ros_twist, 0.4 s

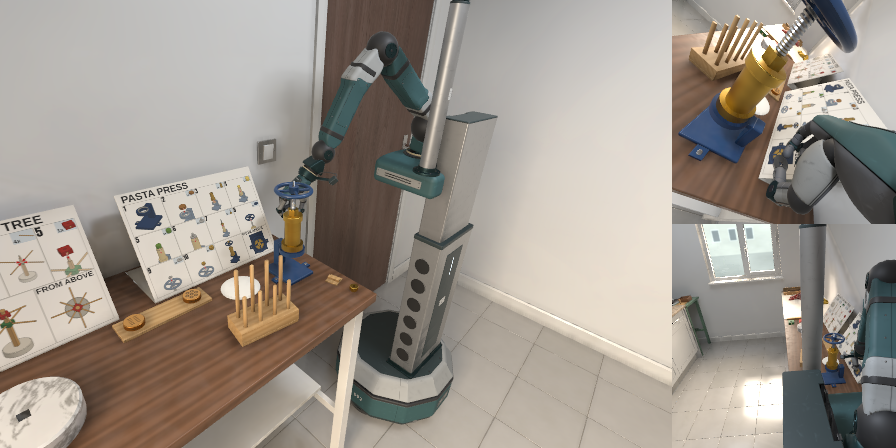R 219 511 1000, 7 -2 -100, 22 97 0, 9, tips 17 30 107, 18 63 108, 6 45 65. Base. Camera -586 1224 1528, 58 -68 -45, -73 -68 8

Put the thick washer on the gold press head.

twist: {linear: {x: -0.040, y: -0.036, z: 0.178}, angular: {x: 0.03, y: -0.01, z: 0.04}}
gripper: {position: 0.000}
thumb: {thumb_x: 0.000, thumb_y: 0.000, thumb_z: 0.000}
index: {index_x: 0.000, index_y: 0.000, index_z: 0.000}
middle: {middle_x: 0.000, middle_y: 0.000, middle_z: 0.000}
cmd_vel: {linear: {x: 0.000, y: 0.000}, angular: {z: 0.000}}
